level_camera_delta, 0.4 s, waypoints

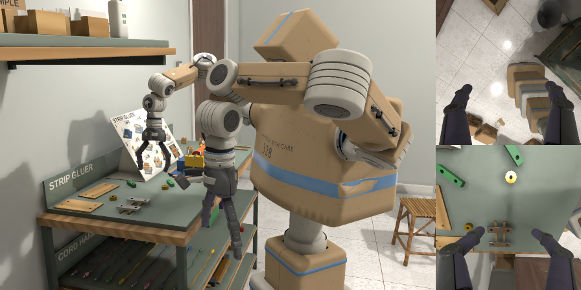R -242 419 1355, -5 99 -17, 96 -1 -30, 84, tips 0 -51 146, 0 50 147. L 1 359 700, 0 100 0, -42 0 91, 126, tips 0 75 146, 0 -74 147. Base. Camera 1354, 0 24 97, 100 1 0

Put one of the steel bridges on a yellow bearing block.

R445519394493500503510t500494500i500506500 L500500500 B500500500
